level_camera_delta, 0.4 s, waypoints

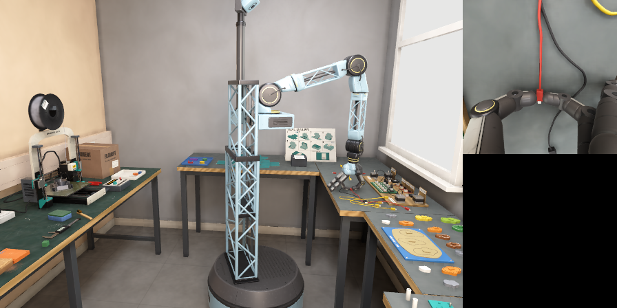R 734 633 1859, 0 100 2, -100 0 7, 9, tips 0 -17 157, 30 122 160, 0 15 159, -30 124 157. Base. Camera 635, 0 21 98, 100 0 0

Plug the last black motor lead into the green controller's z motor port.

R500502500500500500491t500507497i500488510m500489495r500488509 B500500500
